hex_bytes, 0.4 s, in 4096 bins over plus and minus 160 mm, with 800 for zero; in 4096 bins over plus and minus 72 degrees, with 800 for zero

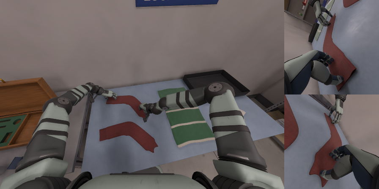R 10 649 364, -3 100 3, -61 -4 79, 51, tips 13 8 104, 18 71 106, 3 71 105, -10 72 102. L -263 649 492, 2 98 20, -100 4 -8, 51, tips 13 -7 105, 18 -71 105, 3 -71 105, -10 -72 102. Base. Head 0 50. Camera 1466, 0 77 64, 100 0 0

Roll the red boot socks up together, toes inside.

8037F08398008008005DA80080080080080080080080080080080080081D7FC82E8008008005D0800800800800800800800800800800800800800800800800800
